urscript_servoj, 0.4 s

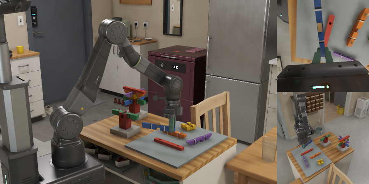R joints 10 38 87 0 54 53, 534 -153 115, 1 0 -100, 89 46 0, 13. Torso joints 460. Base. Camera -535 -1278 770, 58 76 -29, 79 -61 -1
servoj([0.1787, 0.6667, 1.5238, -0.0038, 0.9440, 0.9182])
rq_move(225)
set_torso([0.460])
set_base([0.000, 0.000, 0.0000])

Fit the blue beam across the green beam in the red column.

servoj([0.0259, 0.6046, 1.5357, 0.0044, 0.9991, 0.7581])
rq_move(255)
